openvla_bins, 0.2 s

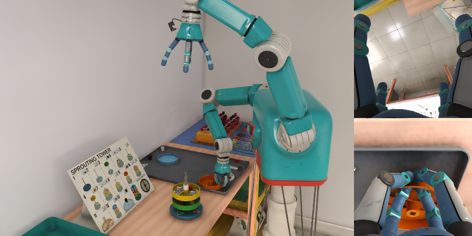R 226 332 1838, 1 95 32, -96 11 -28, 0, tips 0 -7 122, 7 0 122, 0 7 122, -6 0 122. L 32 -166 1139, -7 94 32, 8 -31 95, 126, tips 0 73 123, 73 0 123, 0 -73 123, -73 0 123. Base. Camera 916, -2 -95 -31

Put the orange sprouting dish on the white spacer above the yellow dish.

128 128 128 128 128 128 0 128 128 129 128 128 128 128 128 128 128 128 129 128 128 128 128 128 128 255 128 128 128 128 128 128 128 128 128 128 128 128 128 128 128
